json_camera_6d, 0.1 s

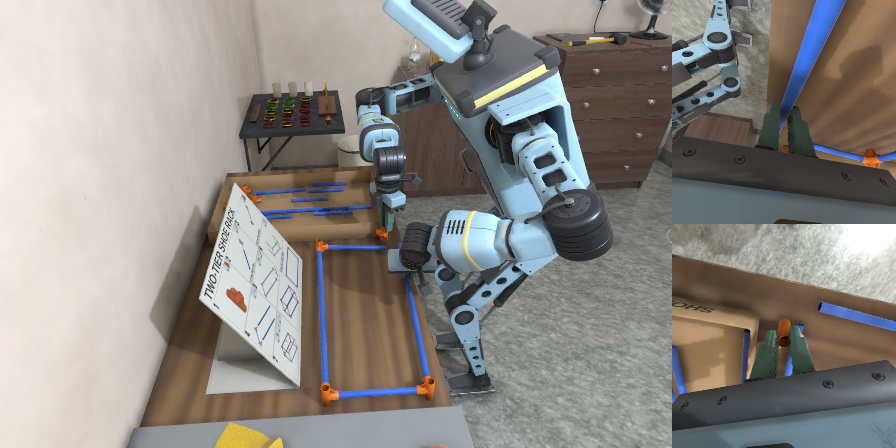R 146 4 1255, 4 83 55, 46 47 -75, 15. L 183 131 1124, 2 44 90, -100 3 2, 11. Base. Camera 770, -3 -83 -55
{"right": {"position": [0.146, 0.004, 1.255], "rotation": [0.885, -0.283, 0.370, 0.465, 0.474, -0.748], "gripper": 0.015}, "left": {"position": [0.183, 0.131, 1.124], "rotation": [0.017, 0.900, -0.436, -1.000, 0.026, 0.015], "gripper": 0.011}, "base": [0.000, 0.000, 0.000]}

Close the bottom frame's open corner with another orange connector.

{"right": {"position": [0.167, 0.009, 1.257], "rotation": [0.889, -0.280, 0.363, 0.457, 0.476, -0.751], "gripper": 0.000}, "left": {"position": [0.183, 0.131, 1.124], "rotation": [0.017, 0.900, -0.435, -1.000, 0.026, 0.014], "gripper": 0.000}, "base": [0.000, 0.000, 0.000]}
